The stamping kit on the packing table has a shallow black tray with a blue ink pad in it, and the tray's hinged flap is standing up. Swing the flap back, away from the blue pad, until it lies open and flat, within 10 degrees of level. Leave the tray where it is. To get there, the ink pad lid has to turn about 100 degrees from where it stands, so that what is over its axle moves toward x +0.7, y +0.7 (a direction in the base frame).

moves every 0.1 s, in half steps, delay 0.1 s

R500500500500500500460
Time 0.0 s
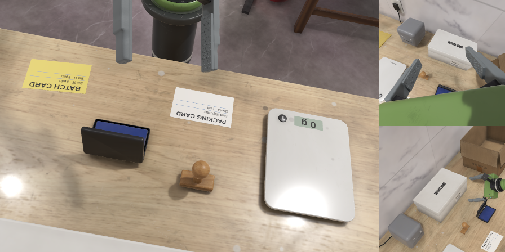C559 R506582320506548412412462473104

R488516507504504505460
R470542516508508510460
R456570526514512514460
R447590532522514514460
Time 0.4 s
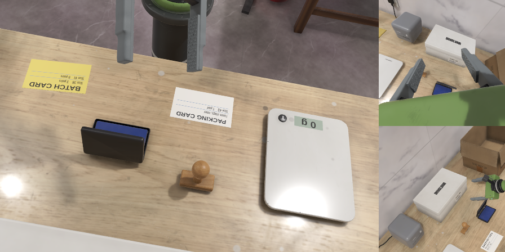C559 R502587322501551414412459475078

R449598533524514511460
R450604532526514505460
R456608531527514499460
R461608529526516493472
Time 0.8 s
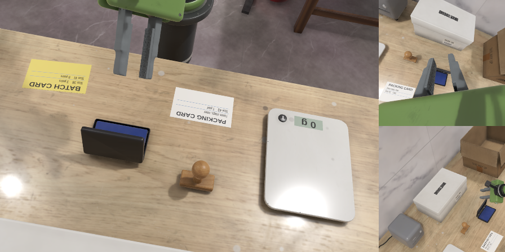C559 R493606329490564424412458476021

R465608527523516487500
R469610525520518484500
R475598519516518484500
R483582515510516485500
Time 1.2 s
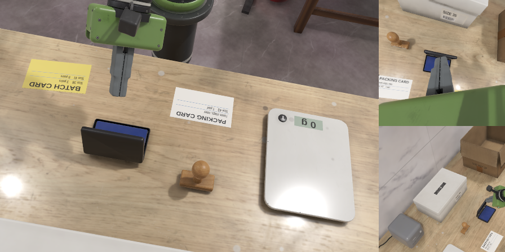C559 R486628334489576436407470481000

R489552509507512490500
R495524504
hold
hold
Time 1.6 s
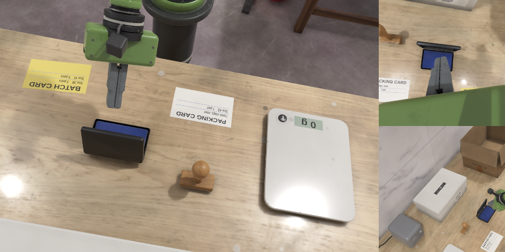C559 R484637336489579440404476486000

R501504498498502499500
R503532495496508488500
R505558489495516475500
R503560478496514478500
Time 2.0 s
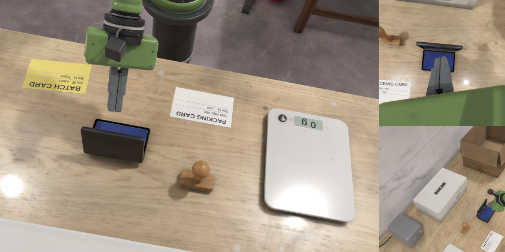C559 R485640335491579439402481490000

R499542466496508485500
R496520459495500497500
R495504456498494503500
R494498455498494506500
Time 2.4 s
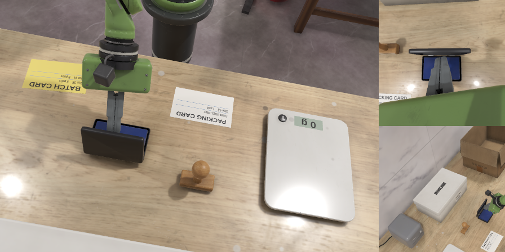C559 R484648328495577437401489495000

R494502455498494503500
R494512458
R495518461496500499500
R494522465497502498500
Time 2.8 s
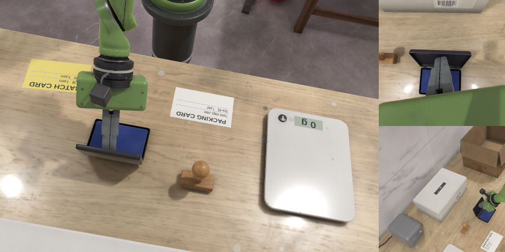C559 R483649319495577436401487491000

R496524473498502496500
R498516484
R499508494498500499500
hold
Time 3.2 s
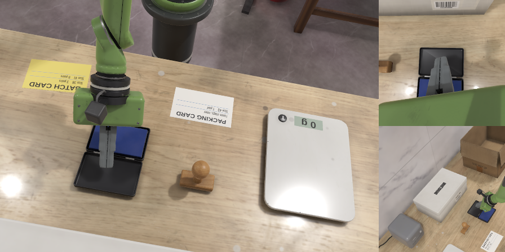C559 R482653315496576435401489493000

hold
hold
R501470506500496507540
R501440510502490516540
R503420514503486521540
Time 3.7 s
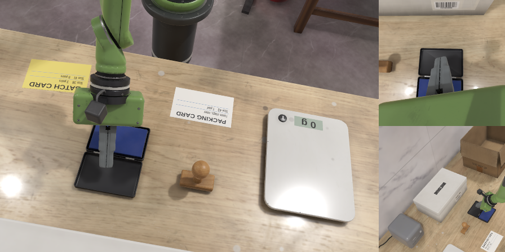C559 R482651315496575434401487492000

R503416517502486523540
R503418521501486524540
R502420523501488524540
R503430521501490520540
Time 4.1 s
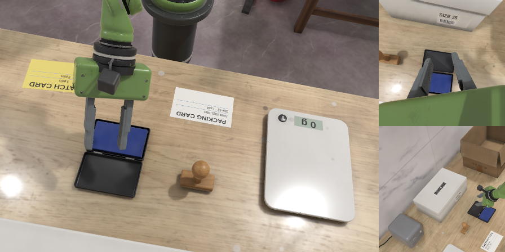C559 R483635318490575435406472482050

R503444517502492516540
R501470510501496510500
R501488503499498504500
hold
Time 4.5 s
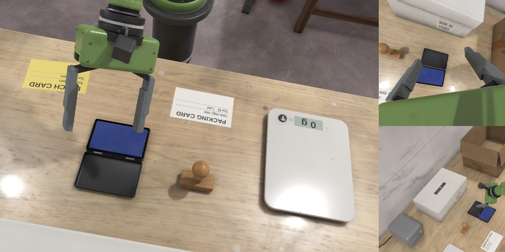C559 R483624322485574435410462477104

hold
hold
hold
hold
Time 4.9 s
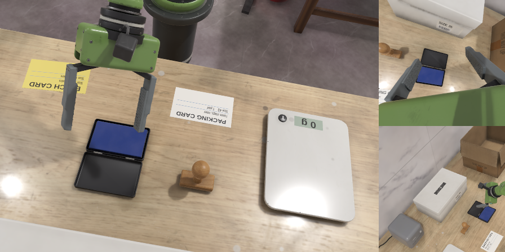C559 R483624322485574434411462477104

hold
hold
hold
hold
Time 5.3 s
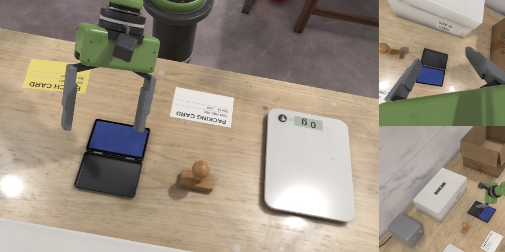C559 R483624322485574434411462477104

hold
hold
hold
hold
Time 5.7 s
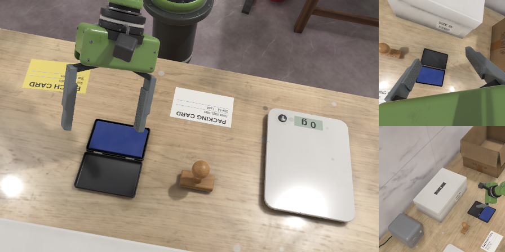C559 R483624322485574434411462477104

done
